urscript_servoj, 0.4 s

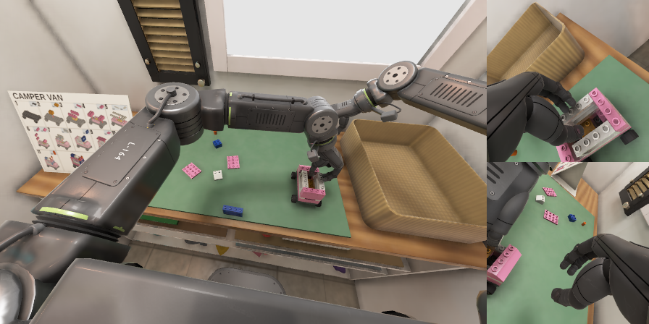R joints 106 47 -110 79 134 -62 -61, 568 -198 184, 0 0 -100, 16 99 0, 27, tips 13 20 104, 20 60 105, 5 59 105, -8 34 56, -18 33 51. L joints 93 0 -96 81 100 -58 -12, 433 -173 134, -1 16 -99, 3 99 16, 27, tips 13 -21 105, 20 -61 106, 6 -60 106, -9 -34 55, -18 -33 50. Torso joints 677. Base. Head 8 51. Camera 129 9 541, 62 9 -78, 15 -99 0
servoj([1.8440, 0.8124, -1.9252, 1.3800, 2.3365, -1.0794, -1.0571]) # right
rq_move(168) # right
set_thumb([0.013, 0.020, 0.104]) # right
set_index([0.020, 0.060, 0.105]) # right
set_middle([0.005, 0.059, 0.105]) # right
set_ring([-0.008, 0.034, 0.056]) # right
set_little([-0.018, 0.033, 0.051]) # right
servoj([1.6230, -0.0080, -1.6697, 1.4214, 1.7481, -1.0040, -0.2059]) # left
rq_move(169) # left
set_thumb([0.013, -0.021, 0.105]) # left
set_index([0.020, -0.061, 0.106]) # left
set_middle([0.006, -0.060, 0.106]) # left
set_ring([-0.009, -0.034, 0.055]) # left
set_little([-0.018, -0.033, 0.050]) # left
set_torso([0.677])
set_base([0.000, 0.000, 0.0000])
set_head([0.1481, 0.8949])

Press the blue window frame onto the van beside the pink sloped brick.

servoj([1.8453, 0.8117, -1.9252, 1.3807, 2.3363, -1.0797, -1.0553]) # right
rq_move(167) # right
set_thumb([0.013, 0.019, 0.104]) # right
set_middle([0.005, 0.060, 0.105]) # right
set_ring([-0.008, 0.034, 0.055]) # right
servoj([1.6444, 0.0519, -1.6715, 1.4910, 1.7385, -0.9914, -0.1514]) # left
rq_move(178) # left
set_thumb([0.012, -0.020, 0.105]) # left
set_index([0.020, -0.058, 0.106]) # left
set_middle([0.005, -0.058, 0.106]) # left
set_base([0.000, 0.000, -0.0001])
set_head([0.1463, 0.8947])
